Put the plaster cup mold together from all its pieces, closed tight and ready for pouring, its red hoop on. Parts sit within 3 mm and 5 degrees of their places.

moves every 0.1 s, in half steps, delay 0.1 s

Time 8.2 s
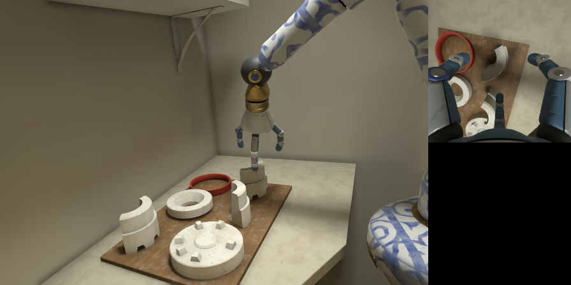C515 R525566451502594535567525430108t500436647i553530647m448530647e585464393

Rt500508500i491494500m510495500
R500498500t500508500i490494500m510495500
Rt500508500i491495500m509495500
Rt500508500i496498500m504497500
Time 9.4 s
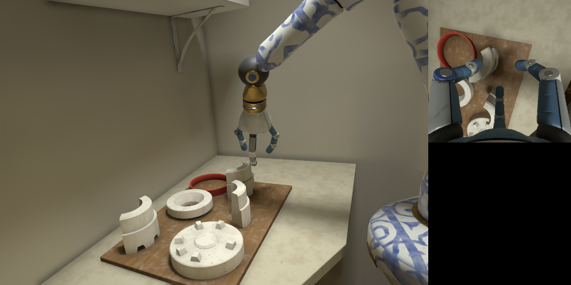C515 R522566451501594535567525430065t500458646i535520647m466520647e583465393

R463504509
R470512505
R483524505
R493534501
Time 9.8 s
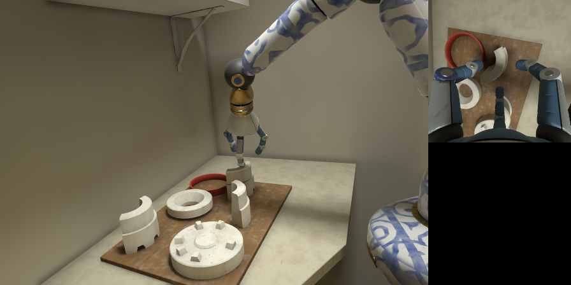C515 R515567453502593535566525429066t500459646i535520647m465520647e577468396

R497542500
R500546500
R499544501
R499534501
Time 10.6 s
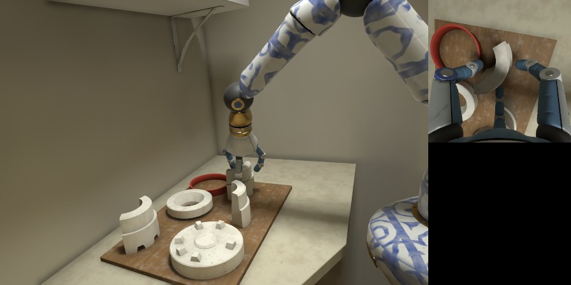C515 R514581453502593536566526429066t500459646i535520647m465520647e570473398

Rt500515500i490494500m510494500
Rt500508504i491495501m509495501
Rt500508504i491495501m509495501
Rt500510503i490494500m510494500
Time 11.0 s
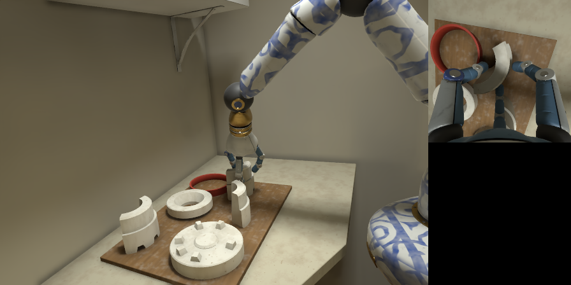C515 R514581453502593536566526429047t500468650i527516648m473516648e570473398

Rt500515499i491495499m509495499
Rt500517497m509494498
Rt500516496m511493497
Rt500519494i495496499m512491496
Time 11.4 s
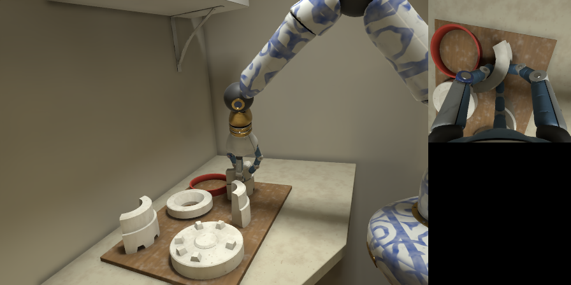C515 R514581453502593536566526429030t500480650i520513647m479513648e570473398

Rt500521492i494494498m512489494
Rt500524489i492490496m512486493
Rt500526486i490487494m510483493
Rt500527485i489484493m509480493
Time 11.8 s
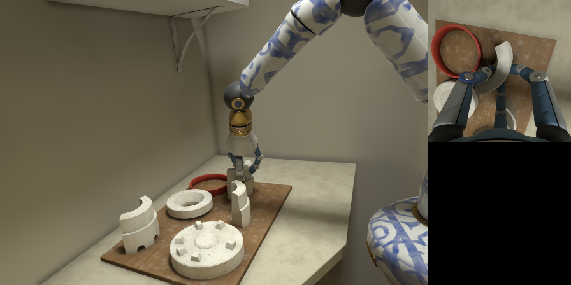C515 R514580453502593536566526429028t500483650i520514648m481515648e570472398

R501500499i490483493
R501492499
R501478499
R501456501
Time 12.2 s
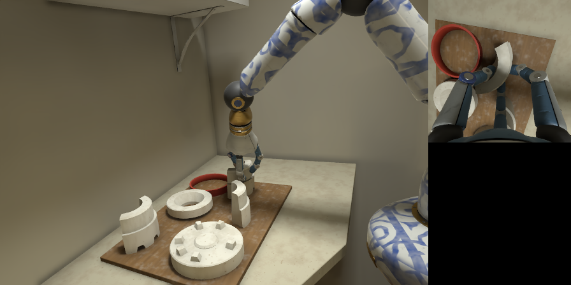C515 R514580453502593535566525429027t500484650i520514648m481515648e571472398

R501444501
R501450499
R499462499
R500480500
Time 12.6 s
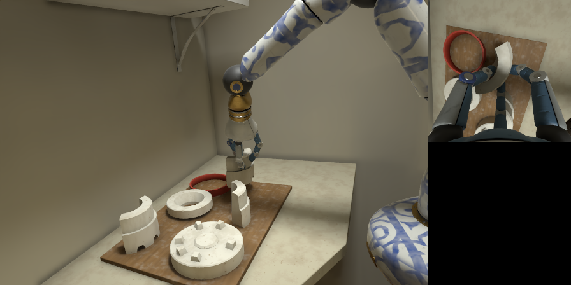C515 R514569453502594535566526429027t500484649i520514648m481515648e576469396

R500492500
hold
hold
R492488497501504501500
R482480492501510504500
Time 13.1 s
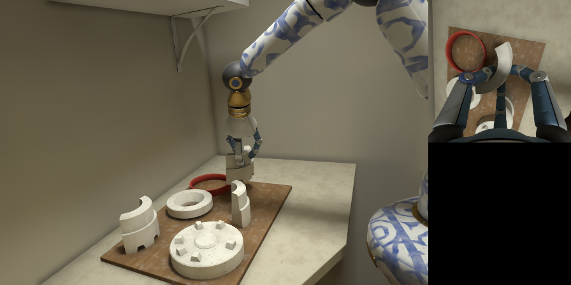C515 R513567453502593536565526429027t500484649i520514648m481515648e576469396

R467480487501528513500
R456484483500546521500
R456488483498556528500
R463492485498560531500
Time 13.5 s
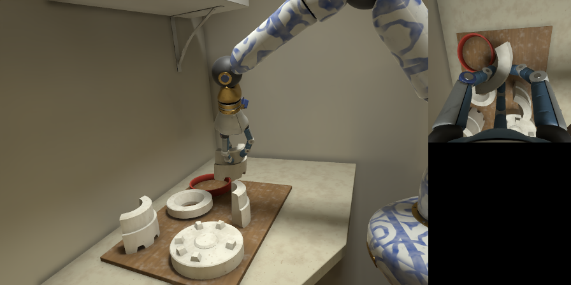C515 R506565450501593535543532416027t500484649i520515648m481515648e573470395

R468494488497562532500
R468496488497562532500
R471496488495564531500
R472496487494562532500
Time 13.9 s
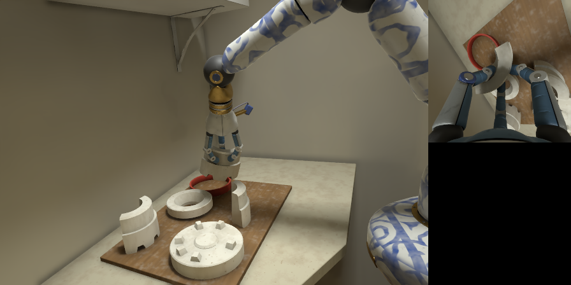C515 R498564447495594534487534407027t500484649i520515648m481515648e569472392

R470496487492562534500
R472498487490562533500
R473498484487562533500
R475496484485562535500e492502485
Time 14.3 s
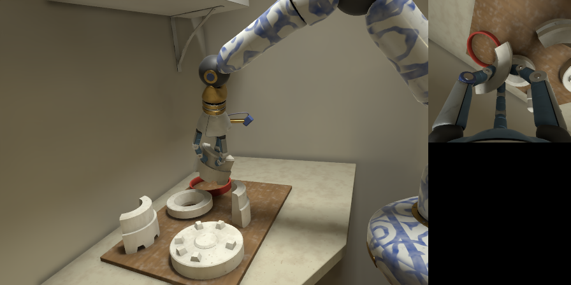C515 R492564445489594532445521419027t500484649i520514648m481515648e568473391

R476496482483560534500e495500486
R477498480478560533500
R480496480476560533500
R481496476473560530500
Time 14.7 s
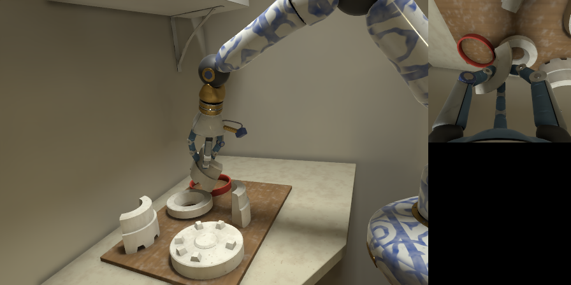C515 R487564441480595526413495451027t500484649i520514648m481515648e567473388

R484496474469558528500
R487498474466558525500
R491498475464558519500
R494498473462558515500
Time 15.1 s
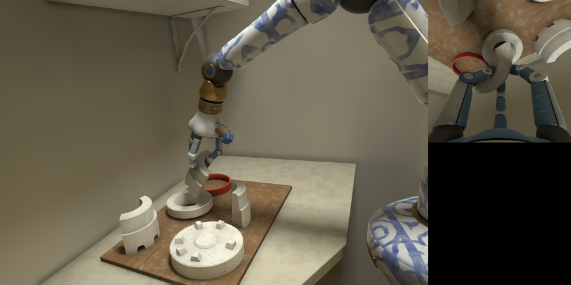C515 R483564435472595515404472497027t500484650i520514648m481515648e568472388

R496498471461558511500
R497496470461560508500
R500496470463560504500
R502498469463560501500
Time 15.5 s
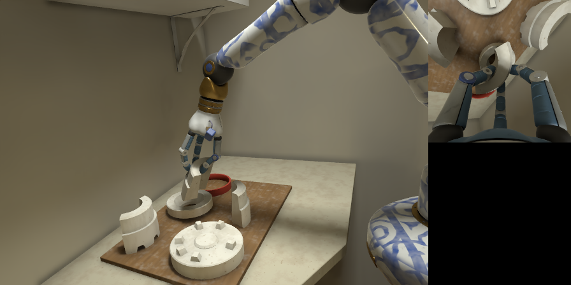C515 R482563428469595500419473552027t500484650i520514648m481515648e567472388

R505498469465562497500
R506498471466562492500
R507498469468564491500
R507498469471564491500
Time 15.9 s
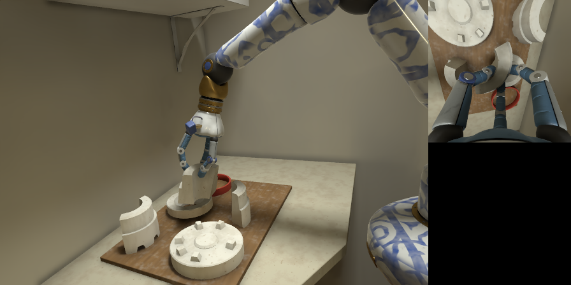C515 R483564421472595491452494587027t500484650i520514648m481515648e567473386

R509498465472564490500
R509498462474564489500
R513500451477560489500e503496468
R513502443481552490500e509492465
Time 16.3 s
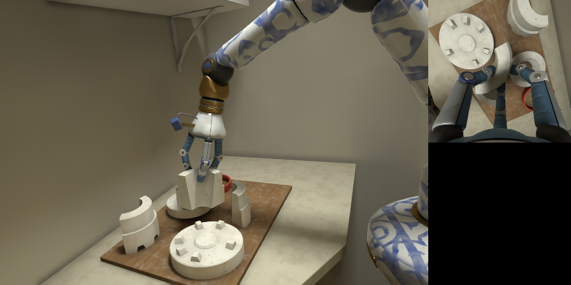C515 R485564414474596486491512599027t500484650i520515648m481515648e567472384

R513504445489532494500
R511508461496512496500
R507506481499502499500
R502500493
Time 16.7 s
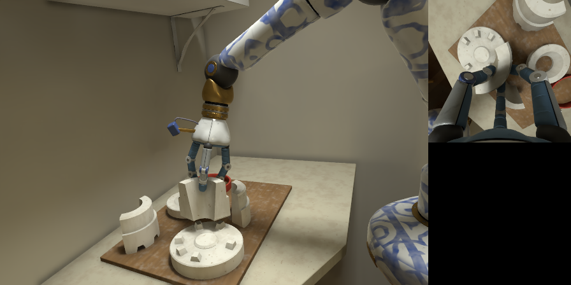C515 R487565404475596485512518598027t500484650i520515648m481515649e569470378

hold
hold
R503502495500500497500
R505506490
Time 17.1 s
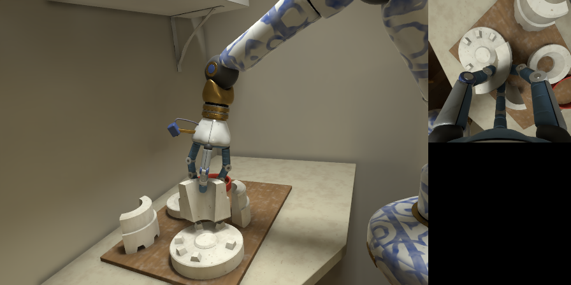C515 R487565403475596485511518598027t500484650i520515648m481515648e569470377

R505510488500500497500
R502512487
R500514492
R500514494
